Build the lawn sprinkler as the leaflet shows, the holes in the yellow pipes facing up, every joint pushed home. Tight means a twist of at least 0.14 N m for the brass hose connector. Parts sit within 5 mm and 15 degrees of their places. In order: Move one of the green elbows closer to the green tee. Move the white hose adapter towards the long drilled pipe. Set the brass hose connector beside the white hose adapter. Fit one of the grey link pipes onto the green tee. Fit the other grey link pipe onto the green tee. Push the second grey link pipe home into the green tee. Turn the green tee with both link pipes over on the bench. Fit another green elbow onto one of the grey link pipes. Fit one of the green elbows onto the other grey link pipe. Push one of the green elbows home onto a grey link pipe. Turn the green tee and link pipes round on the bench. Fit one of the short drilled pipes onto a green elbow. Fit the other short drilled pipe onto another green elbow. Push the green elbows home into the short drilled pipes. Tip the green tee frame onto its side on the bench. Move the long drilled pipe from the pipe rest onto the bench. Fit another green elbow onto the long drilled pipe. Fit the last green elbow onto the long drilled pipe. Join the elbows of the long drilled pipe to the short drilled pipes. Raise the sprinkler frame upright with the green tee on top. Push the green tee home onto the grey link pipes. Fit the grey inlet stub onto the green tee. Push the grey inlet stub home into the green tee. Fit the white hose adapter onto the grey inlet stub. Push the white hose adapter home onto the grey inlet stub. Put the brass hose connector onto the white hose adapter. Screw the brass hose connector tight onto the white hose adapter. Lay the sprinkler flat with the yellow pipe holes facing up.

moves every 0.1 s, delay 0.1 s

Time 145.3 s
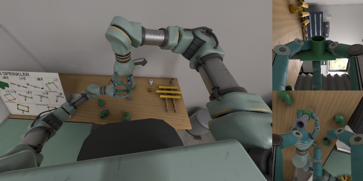C554 R489595327498600506468505405038t500472645i523513645m477513645e559546331 L488627343600503507499412548029t500522645i518489645m479486645e400611276 E493553

R500540470497523501500 Lt502474485
R500542468497524501500t500494502 Lt502474485
R500543468497524501500 Lt502474485
R500544468498524501500 L501494499t502474485i458512469
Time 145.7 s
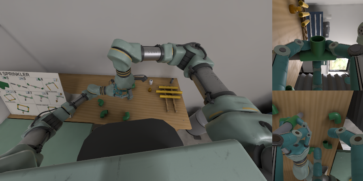C554 R489606320498600504448502414046t500469647i527515647m473515647e558557331 L488627343600503507499412548029t500522645i517489645m478486645e400611276 E493553

R500544468498524500500 L501481499t502474485
R500543469498524500500 L501468499499500501500t502475485
R501542469497524500500e496539492 L500460499495500502500t502475486m544524463
R501541471497522500500e496535491 L499463499490500504500t502475486
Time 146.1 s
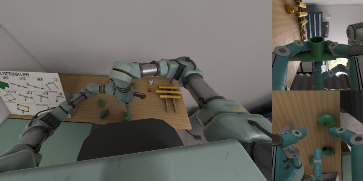C554 R489620310499600502428500431047t500468647i527516647m473515647e555571330 L488622343600503507500412548030t500521645i516487645m476486646e398609277 E493553

R501538477498517500500e499526493 L497474499484499507500t502476487i460515470
R501533484499511500500e500518495 L497485499480498509500t501476487m545523463
R501521491 L496494499478497510500t501476487
L496499499477497511500t501476487
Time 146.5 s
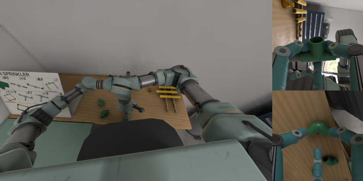C554 R489633303499600500416499445047t500468647i527516647m473515647e554581327 L487615343599513506506424565030t500521645i516487645m476486646e392600279 E493553

R501503498 L496501499477496511500t501476487
L496503499477495511500t501476487
L497504499477494511500t501476487i461516470
L497505499477494511500t501476487
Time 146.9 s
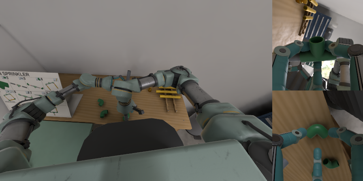C554 R489634303499600500416499446047t500468647i527516647m473515647e554581327 L486616343597524506510441580030t500521645i516487645m476486646e389594281 E493553

L497505499477493511500t501476486m546522462
L496506498478492511500t501476486
L496506498478491511500
L496506499478491511500
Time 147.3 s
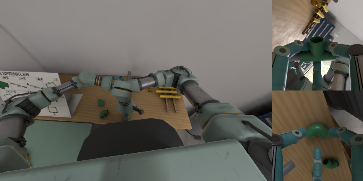C554 R489634303499600500416499446047t500468647i527516647m473515647e554581327 L484619343592538506508466594030t500521645i516487645m477485646e387585284 E493553

L497506499478490511500
L497506499479490511500
L497506499479489511500
L497505499480488512500
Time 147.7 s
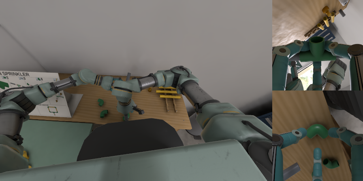C554 R489634303499600500416499446047t500468647i527516647m473515647e555581327 L483621343588548506501486599030t500521644i516487645m477485646e386580286 E493553

L497505499480487512500
L497505499481487512500
L497506499481486511500
L496506499481486511500
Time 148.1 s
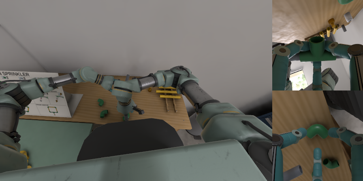C554 R489634303499600500416499446047t500468647i527516647m473515647e555581327 L481623343580559505488507599030t500521645i516487645m477485646e387572289 E493553

L496506499481485511500
L497506499482485511500
L497506499483484511500
L497506499484483512500t501476487i461517470m546522462
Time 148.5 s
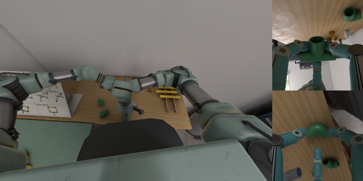C554 R489634303499600500416499446047t500468647i527516647m473515647e555581327 L480626343572569504471525592030t500521645i516487645m477485646e388566292 E493553

L497506499484483512500
L497506498484482512500
L497506499485482511500e516478514
L497506499486481511500e516477514
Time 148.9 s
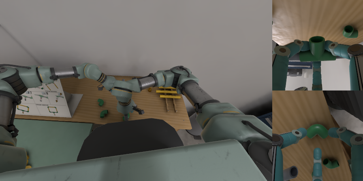C554 R489634303499600500416499446047t500468647i527516647m473515647e554581327 L478629342563578504451535580030t500521645i517488645m477485646e391559296 E493553

L497506499486481511500e516479512
L497506499487480512500e517482512
L497506499487480512500e518485512
L497506499488480512500e519486512
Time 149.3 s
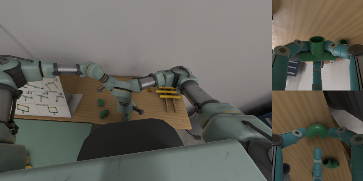C554 R489634302499600500416499446047t500468647i527516647m473515647e554581327 L476632343552585503432539562030t500521645i517488645m477485646e396552299 E493553

L497506499489479512500e520486512
L497506499490479512500e520485511
L497506499490479511500e521486511
L497506498491478511500e522487511
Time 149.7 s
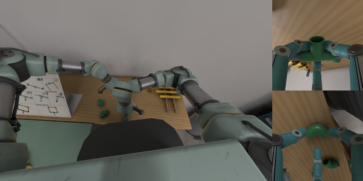C554 R489634303499600500416499446047t500468647i527516647m473515647e554581327 L475634343540591503416536540030t500521645i517488645m477485646e401547303 E493553

L497507498492478511500
L497506499493478512500
L497507499493478512500
L497506499493477512500
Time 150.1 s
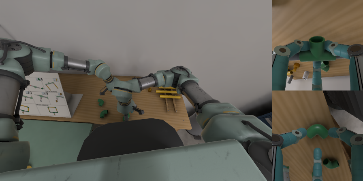C554 R489634303499600500416499446047t500468647i527516647m473515647e554581327 L473637342527596502404527513030t500521645i517488645m477485646e409542307 E493553

L497506499494477512500e520501509
L497507498495477512500e518504508
L497507499496477512500e515508507
L497507499497477512500e514513507
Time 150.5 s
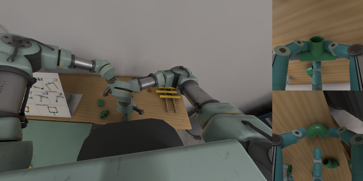C554 R489634302499600500416499446047t500468647i527516647m473515647e554581327 L472640342516599501402516490030t500521645i517488645m477485646e414541309 E493553

L497508499498477512500e514515507
L497509499499479511500e511519506
L498511499499481510500e509522505
L498513499500485508500e507523504
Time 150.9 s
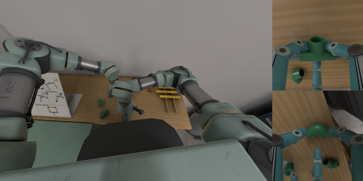C554 R489634302499600500416499446047t500468647i527516647m473515647e554581327 L470643342502600501407502464030t500521645i517488645m477485646e418546311 E493553

L499515499500490505500t501476487i461517470m546521462e506522503
L499516498e503521502
L500511499e501516501
hold
